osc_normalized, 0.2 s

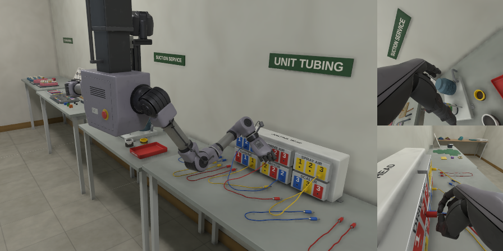R 553 -489 125, 50 -16 -85, -45 -89 -10, 0, tips 13 38 108, 21 52 107, 5 45 63, -12 43 56, -28 40 51. L 463 483 296, 9 34 -94, -98 -12 -13, 96, tips 15 12 123, 26 -105 124, 5 -106 125, -16 -106 122, -40 -102 103. Base. Camera -693 -1105 730, 69 66 -31, 69 -72 1

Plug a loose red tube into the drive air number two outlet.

[0.008, -0.015, -0.018, 0.000, 0.000, 0.000, 1.00, 0.000, 0.000, 0.000, 0.000, 0.000, 0.000, 0.000, 0.000, 0.000, 0.000, 0.000, 0.000, 0.000, 0.000, 0.000, 0.004, -0.001, 0.001, 0.000, 0.000, 0.000, -1.00, 0.000, 0.000, 0.000, 0.000, 0.000, 0.000, 0.000, 0.000, 0.000, 0.000, 0.000, 0.000, 0.000, 0.000, 0.000, 0.001, 0.000, 0.001]
